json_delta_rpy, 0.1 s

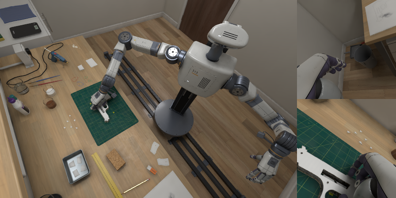R 527 -511 15, 5 7 -100, 92 -40 2, 23, tips 17 20 106, 17 73 107, 6 45 64, -10 42 58, -22 41 52. L 445 439 190, 0 0 -100, -100 0 0, 96, tips 15 12 123, 21 -106 124, 4 -106 125, -13 -107 122, -28 -104 102. Base. Camera 838 -64 948, -51 -17 -84, -49 87 12

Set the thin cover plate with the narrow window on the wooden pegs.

{"right": {"position": {"x": -0.7, "y": -0.1, "z": -0.1}, "grip": 0.08}}
